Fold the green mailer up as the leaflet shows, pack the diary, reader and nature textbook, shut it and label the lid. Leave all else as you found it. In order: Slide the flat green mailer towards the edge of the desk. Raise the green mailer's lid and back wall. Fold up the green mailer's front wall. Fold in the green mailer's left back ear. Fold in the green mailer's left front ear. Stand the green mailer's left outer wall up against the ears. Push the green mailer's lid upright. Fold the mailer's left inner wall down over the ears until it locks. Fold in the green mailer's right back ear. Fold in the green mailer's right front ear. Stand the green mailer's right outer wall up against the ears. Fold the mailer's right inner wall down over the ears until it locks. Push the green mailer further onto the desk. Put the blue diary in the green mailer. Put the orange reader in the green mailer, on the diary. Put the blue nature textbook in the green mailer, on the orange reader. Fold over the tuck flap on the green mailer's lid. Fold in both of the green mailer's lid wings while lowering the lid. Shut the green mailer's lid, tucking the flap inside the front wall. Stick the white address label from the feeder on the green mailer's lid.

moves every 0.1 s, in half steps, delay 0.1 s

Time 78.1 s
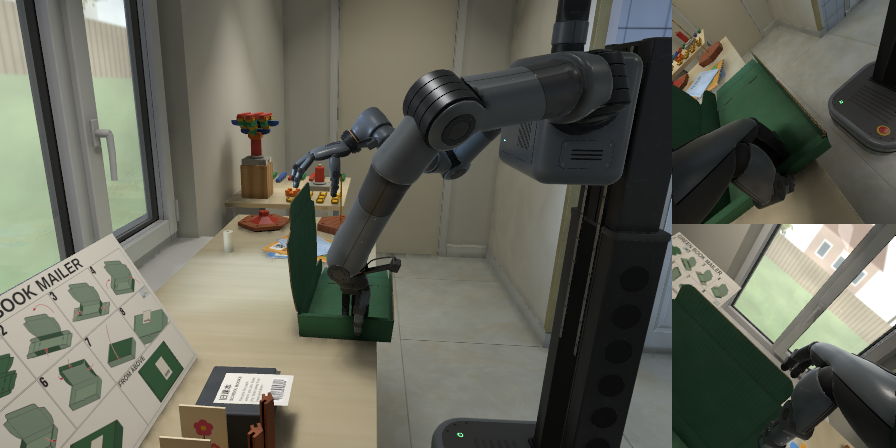C517 R488569544476597499403476490086t517495624i528597625m506598625r483598621e591558600 L515632474497596471490471405013t517465621i525436623m506435624r486437619e538511418

R504566568504498468500 L500502497497500500500t504478490i499518493
R505568559504502465500 Lt504477490i498520493m500511497
R504570551504506465500 L500504497497500500500
R504570538503508467500 Lt504475488i498520492m500511496r500502500
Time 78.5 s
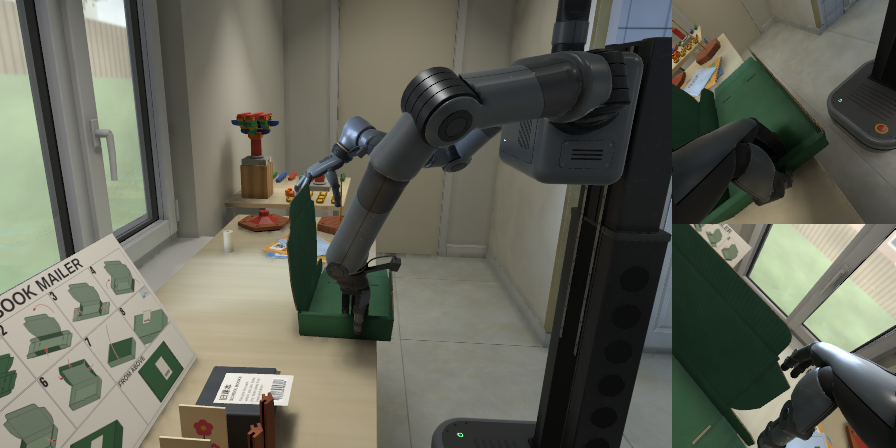C517 R490584560501600502401501487086t517495624i528597625m506598625r483598621e592553605 L515632474496595469490469405006t517461620i525439623m506438624r486438619e538511419

R503572530501512468500 L499506494
R501572516499516472500
R500572500501518473500 L499506492504500498500
R500562490500516477500 L499506492510500497500t504474487m500511496r500502500
